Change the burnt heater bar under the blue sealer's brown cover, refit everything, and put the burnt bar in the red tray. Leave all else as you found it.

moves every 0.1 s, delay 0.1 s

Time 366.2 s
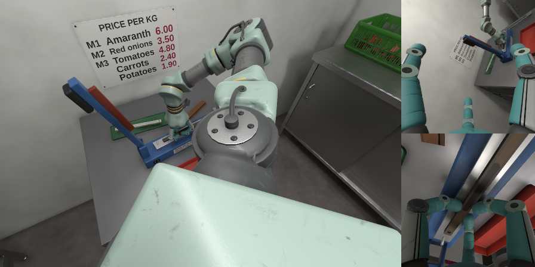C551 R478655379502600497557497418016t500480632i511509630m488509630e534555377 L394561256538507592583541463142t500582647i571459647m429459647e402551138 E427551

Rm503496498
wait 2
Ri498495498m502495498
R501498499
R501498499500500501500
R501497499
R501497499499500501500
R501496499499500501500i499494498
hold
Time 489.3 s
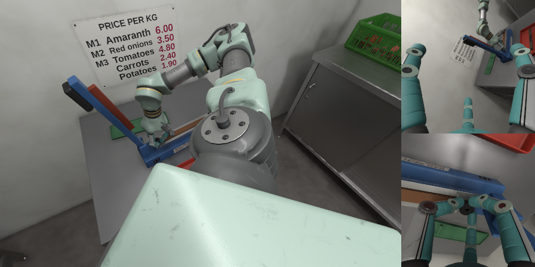C551 R457648366493600496406492468018t500484644i513502643m487517645e524558379 L394561256538507592583541463142t500582647i571459647m429459647e402552138 E427551

Rt501515492
R501498500t501510495i485501493m514479489
R500498503499502500500t500502499i496501499m503494499
R500497504499503500500t500499500i501501500m499500500
Rt500498500i501503500m497500500
R500498502t500497500i501504500m495500500
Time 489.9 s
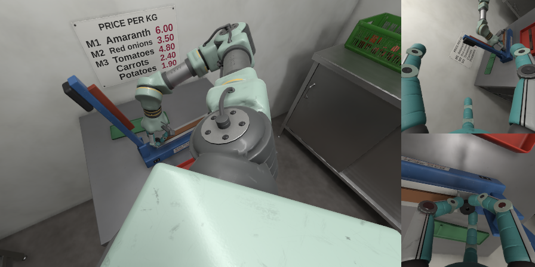C551 R457648366493600495405492468021t500482645i515501644m487519645e524558378 L394561256538507592583541463142t500582647i571459647m429459647e402552138 E427551

Rt500497500i501503499
Ri500503499m497500500
Ri498503499
Rm500499500
R500497499i497503499
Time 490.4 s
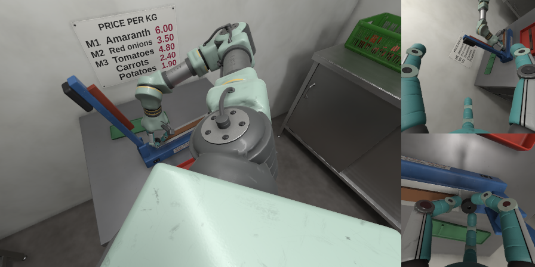C551 R457648367493600495405492470028t500479645i519503644m482519645e524557378 L394561256538507592583541463142t500582647i571459647m429459647e402551138 E427551

R500494499i496503499m501500500
R500489499
R501483499
R502478499t500499500i503502501m498498500
R504476500500497501500t500497501i505504503m497496501
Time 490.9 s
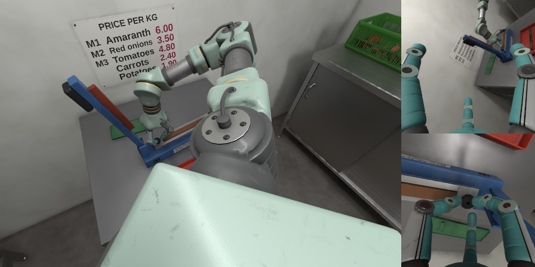C551 R457644367493600495405492470026t500479645i516507643m483519645e525557378 L394561256538507592583541463142t500582647i571459647m429459647e402551138 E427551

R509477504501490504500t500496501i506505503m496496501
R516481509501481508500t500497501m496497501
R523486513502473515500t500498501i502503501
R528490516503468521500m498499500
R529493517506465525500t500499501m499499500
